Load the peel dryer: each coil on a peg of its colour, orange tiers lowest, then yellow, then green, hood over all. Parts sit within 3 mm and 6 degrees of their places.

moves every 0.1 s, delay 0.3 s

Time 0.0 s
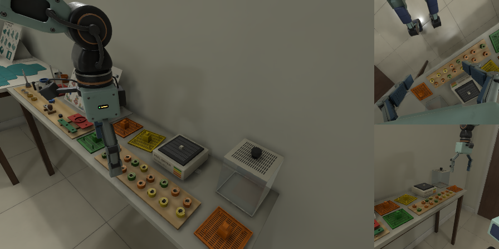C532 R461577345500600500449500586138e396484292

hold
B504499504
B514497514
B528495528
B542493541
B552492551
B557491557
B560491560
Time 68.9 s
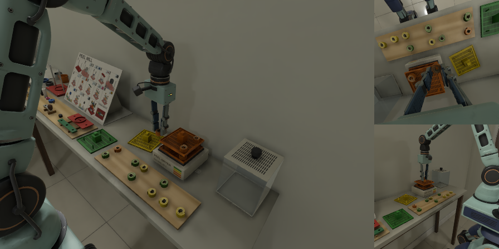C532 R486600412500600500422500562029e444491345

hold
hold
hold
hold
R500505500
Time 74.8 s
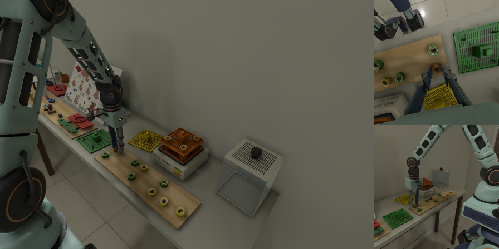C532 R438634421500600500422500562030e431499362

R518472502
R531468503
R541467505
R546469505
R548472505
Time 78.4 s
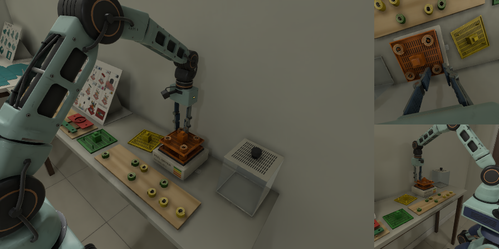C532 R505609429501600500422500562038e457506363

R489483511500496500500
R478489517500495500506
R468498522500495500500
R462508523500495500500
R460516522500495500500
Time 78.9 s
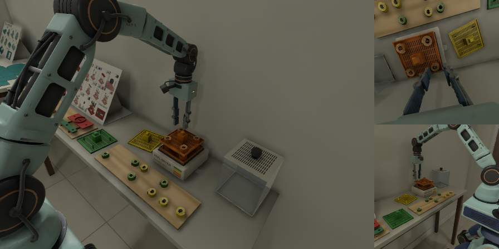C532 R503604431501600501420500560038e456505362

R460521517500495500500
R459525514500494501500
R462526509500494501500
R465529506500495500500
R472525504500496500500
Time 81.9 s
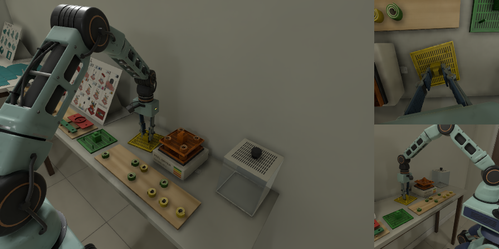C532 R466634445499600501410499543029e445514376

hold
R500500500500500500500
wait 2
R500492500
R501481500
R504467498500502500500
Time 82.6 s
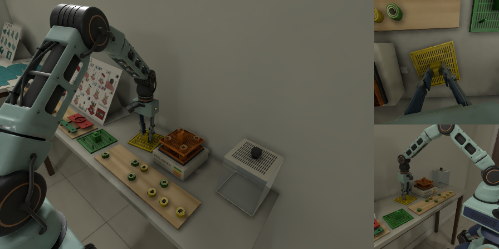C532 R466634445500600501410499543029e445514376

R508457494499504500500
R514452490499505500500
R519452485500505500500
R524456482500504500500
R528458479499504500500
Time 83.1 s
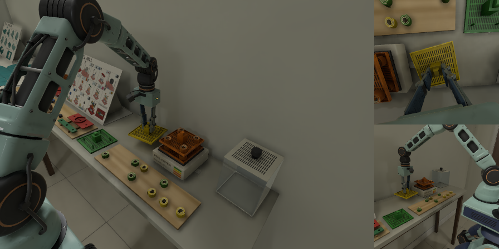C532 R469616443500600501412500547029e444506368

R531465477499504500500
R535470474500505500500
R539475470500505500500
R540483469499504500500
R540493470499504500500
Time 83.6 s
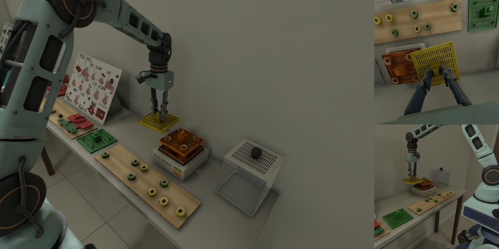C532 R485595431500600501416500554029e447498356

R537501472500504500500
R527507479500504500500
R516508488500503499500
R507506495499502499500
hold
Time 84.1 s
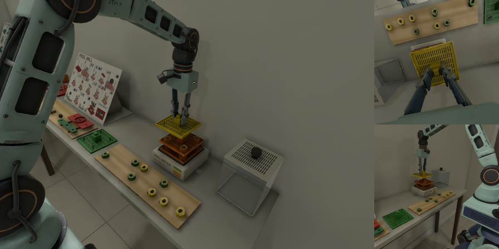C532 R504591417500600501420499560029e452496351

hold
hold
hold
R500504500
R500507500
R500510500
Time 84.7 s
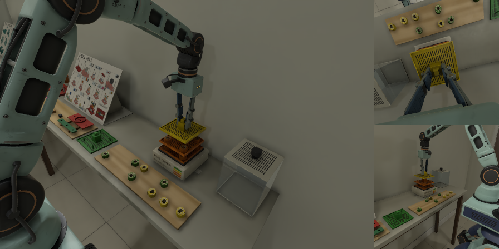C532 R507593415500600500422500562029e453497350

R499510499
R499509499
R500506500501500500500
hold
R500501500
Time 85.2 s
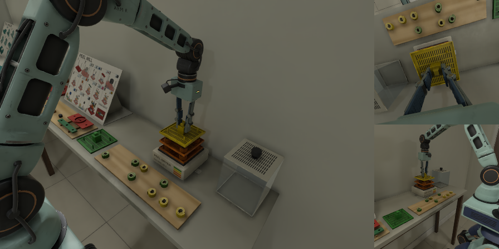C532 R507598414500600500422500562029e454497351

hold
hold
R500500500500500500510
hold
hold
hold
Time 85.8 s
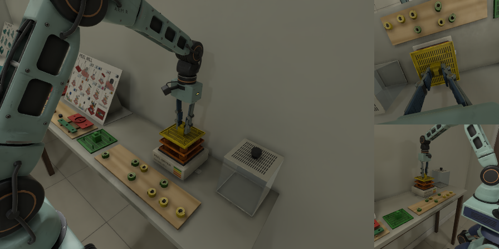C532 R507599415500600501422500562030e454497351

R500496500
R500488501
R498479498500503500500
R493474493500509500500
R485478485500513500500
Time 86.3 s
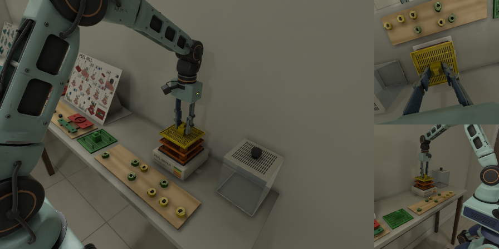C532 R507597415500600501422500562039e454497351

R475489478500513500500
R467505474500513500500
R463520475500514500500
R462531478499514501500
R465537483499514501500
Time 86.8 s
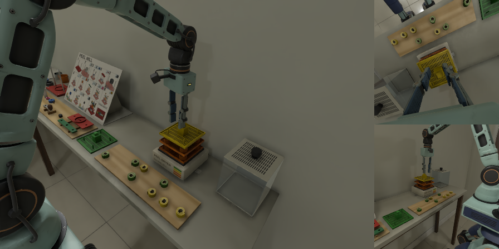C532 R499589407501600501434500575039e447491343

R468541487500514501500
R471544490500514500500
R475544493500514500500
R478545495500514501500
R485539496500513501500
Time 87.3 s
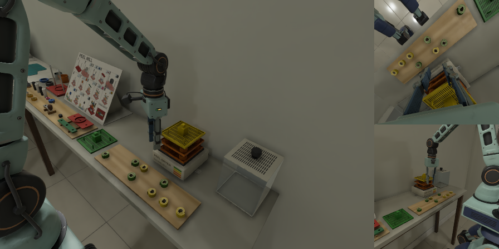C532 R480608397501600501457499590039e440487337

R492528498500511500500
R497516499500507500500
R498506500
hold
hold
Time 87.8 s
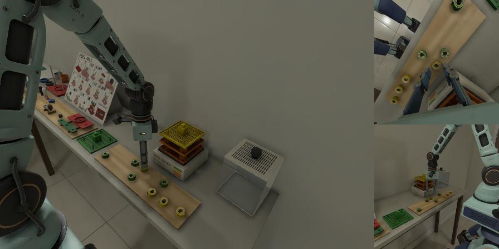C532 R471628395501600500479500598039e440491346

hold
hold
R500505500
R500509500
R500511500
R500511500
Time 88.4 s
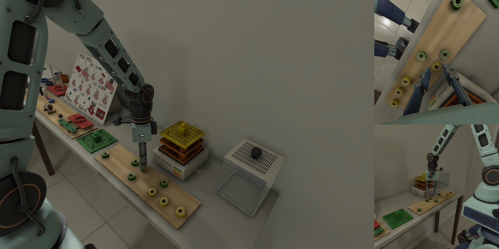C532 R471628395500600500480500598039e441492347

R500508499
R500504500
hold
hold
R500500500500500500489
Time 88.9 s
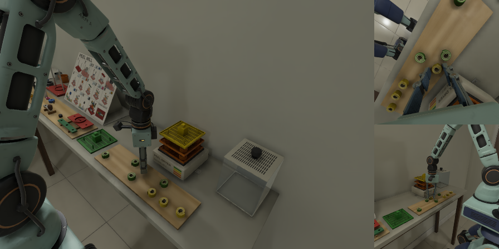C532 R471634395500600500479500598039e442494351

hold
hold
hold
hold
R501500500500500500496
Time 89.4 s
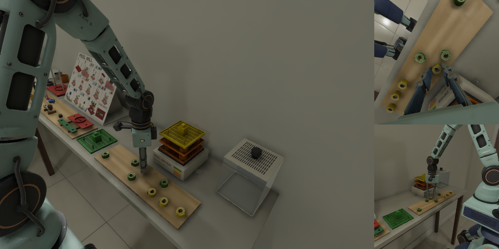C532 R471634395500600500479500598031e442494351

hold
R500500500
hold
R500499500
R500493500
R501484501500499500500
R501472503500495500500
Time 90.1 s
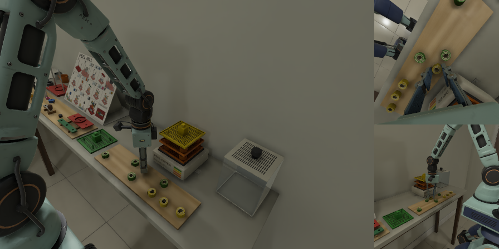C532 R471634395500600500479500598031e442494351

R501462506500491500500
R502455511500490500500
R504454516500490500500
R507455522499490500500
R510457526499491500500
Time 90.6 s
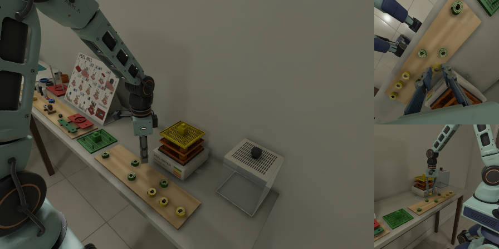C532 R471620397500600501471499596031e440490344

R513461528500491500500
R518466530500490501500
R524471532500490500500
R530478532500491500500
R535487530500491500500
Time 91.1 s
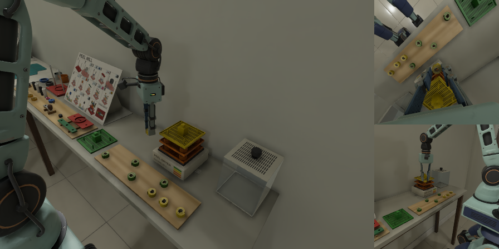C532 R477596410501600501454500589031e438488339

R540495528500490500500
R541505522501491500500
R537511515501492499500
R527512509501492499500e513514515
R517511504501493499500
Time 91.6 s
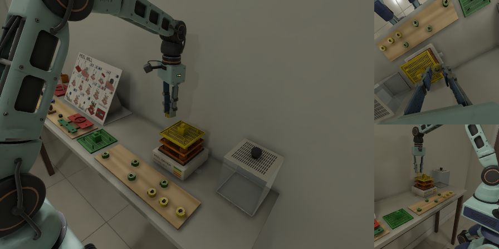C532 R495588426499600499439500579031e448496353

R507507501
R503502500
R500500500500500500500
R500500500
hold
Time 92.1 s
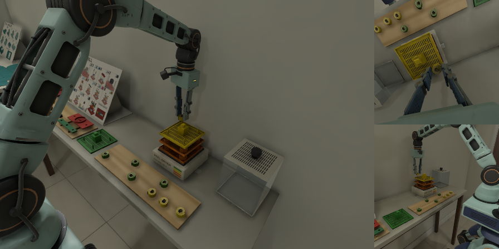C532 R505593429500600501431500572031e455503360

hold
R500505499
R500510499
R500514499
R500514500
R500512500
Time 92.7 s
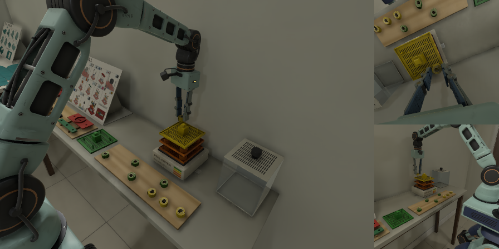C532 R505595429500600501431499572031e455503360

R500509500
hold
hold
hold
hold
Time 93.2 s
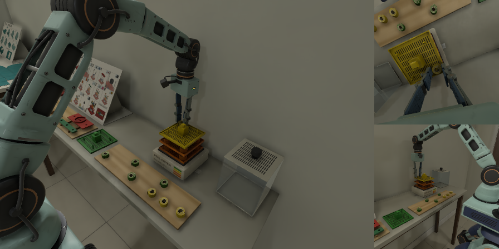C532 R505600429500600501431499572031e456504361

hold
R500501500499500500510
R500501500499500500508
hold
hold
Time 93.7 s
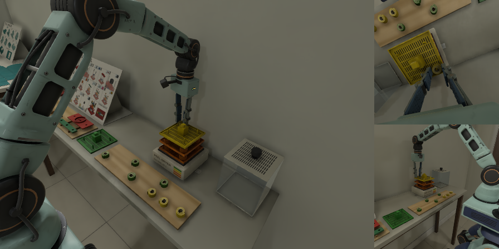C532 R505600429500600500431500572033e456504361

R500495500
R500487500501500500500
R500474499
R498461495500498500500
R495460488
